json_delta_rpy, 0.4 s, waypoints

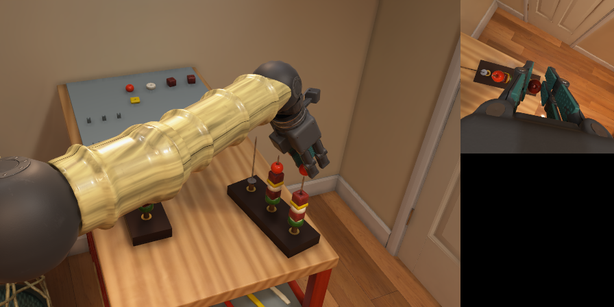R 810 -435 227, 51 7 -86, 14 -99 0, 25. Base. Camera 305 -1060 803, 37 72 -59, 91 -42 5

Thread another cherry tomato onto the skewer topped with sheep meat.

{"arm": {"position": {"x": 0.3, "y": 1.2, "z": -16.0}, "grip": 0.21}}
